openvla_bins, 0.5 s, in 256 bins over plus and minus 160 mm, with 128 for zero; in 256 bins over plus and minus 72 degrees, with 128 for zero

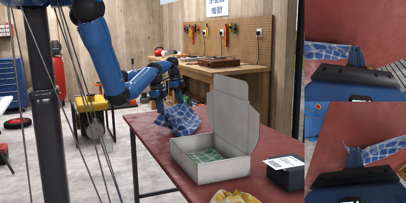R 44 46 1646, 16 93 34, 49 -38 79, 3. L 160 -6 1846, 22 95 23, 48 -31 82, 3. Base. Camera 527, -5 -97 -22

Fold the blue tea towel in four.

81 179 169 132 123 143 0 81 179 170 127 125 139 5 128 128 128
